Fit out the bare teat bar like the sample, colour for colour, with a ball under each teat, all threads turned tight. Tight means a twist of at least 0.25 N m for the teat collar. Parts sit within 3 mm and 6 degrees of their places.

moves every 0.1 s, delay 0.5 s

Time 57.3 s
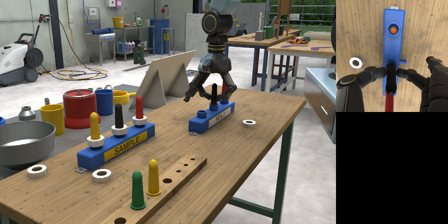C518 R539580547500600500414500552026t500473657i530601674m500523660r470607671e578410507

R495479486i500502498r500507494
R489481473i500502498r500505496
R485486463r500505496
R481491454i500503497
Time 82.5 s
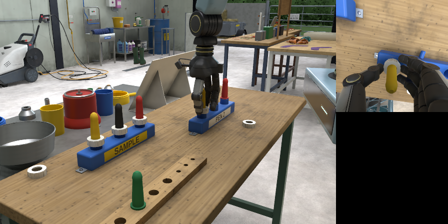C518 R527580525500600500559501581040t500467676i530524677m500530678r470524677e557407483

R501501503501557499500
R502501502500556499500t500508498
R502500502500554500500e481509482
R502501502500548499500t500508498
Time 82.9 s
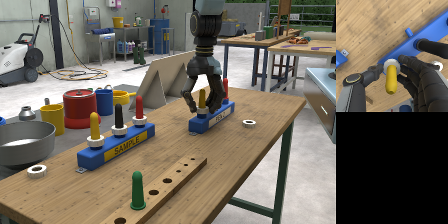C518 R527580525499600499600501510040t500467676i530524677m500530678r470524677e549409475

R503500502501540499500i500499500m500491498
R503501502501526499500
R502500501500512500500t500506499
hold
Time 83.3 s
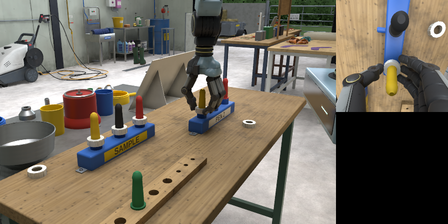C518 R527580526499600500577500436041t500468676i530525677m500532678r470525677e541413467

hold
R500501499t500503499i500501500m500493499
R500501498500498500500t500501500i500501500m500498500
R499501498500498500500t500499500m500501500
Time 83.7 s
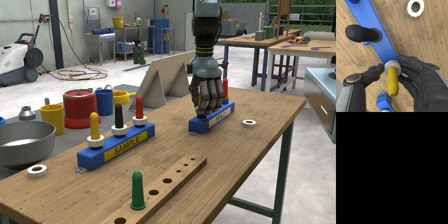C518 R527580526500600500545500411040t500469676i530524677m500533678r470525677e536416462

R499500498500496500500r500501500
R499501498500491500500t500499500i500501500m500501500r500502500
R500501498500484500500i500502500m500501500
R500501499500469500500t500497500i500504500m500504500r500504500
